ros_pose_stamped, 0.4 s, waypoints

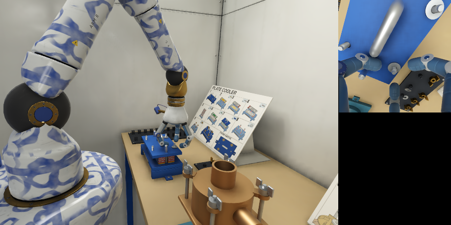R 452 57 942, 0 0 -100, 96 -28 0, 46, tips 0 -31 133, 27 15 133, -27 15 133. Base. Camera 53 -462 1232, 56 79 -25, 82 -57 2
pose: {position: {x: 0.4519, y: 0.0568, z: 0.9422}, orientation: {x: 0.799, y: 0.602, z: 0.000, w: 0.001}}
gripper: {position: 0.0463}
thumb: {thumb_x: 0.0000, thumb_y: -0.0311, thumb_z: 0.1328}
index: {index_x: 0.0271, index_y: 0.0153, index_z: 0.1327}
middle: {middle_x: -0.0271, middle_y: 0.0155, middle_z: 0.1326}
base: {forward: 0.0000, left: 0.0000, turn_left: 0.000}

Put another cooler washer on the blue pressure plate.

pose: {position: {x: 0.4671, y: 0.0268, z: 0.9692}, orientation: {x: 0.847, y: 0.532, z: 0.001, w: 0.002}}
gripper: {position: 0.0469}
thumb: {thumb_x: 0.0000, thumb_y: -0.0306, thumb_z: 0.1328}
index: {index_x: 0.0274, index_y: 0.0154, index_z: 0.1326}
middle: {middle_x: -0.0272, middle_y: 0.0156, middle_z: 0.1325}
base: {forward: 0.0000, left: -0.0002, turn_left: 0.000}
